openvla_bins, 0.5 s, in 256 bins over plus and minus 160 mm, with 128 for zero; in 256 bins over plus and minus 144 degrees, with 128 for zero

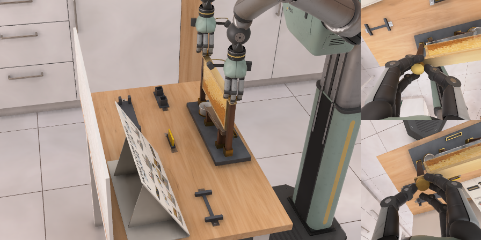R 93 -277 2054, -3 84 54, 2 54 -84, 22, tips 0 -16 144, 23 15 146, 0 24 147, -23 2 142. L 179 -85 1800, -3 83 55, 4 -55 83, 23, tips 0 15 143, 23 -2 142, 0 -26 147, -23 -8 145. Base. Camera 1266, 3 -81 -59

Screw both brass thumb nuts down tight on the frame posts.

128 128 128 128 128 128 53 128 109 136 128 141 133 128 144 133 128 130 128 128 128 128 128 128 128 54 128 146 135 128 126 129 128 108 134 128 123 130 128 128 128
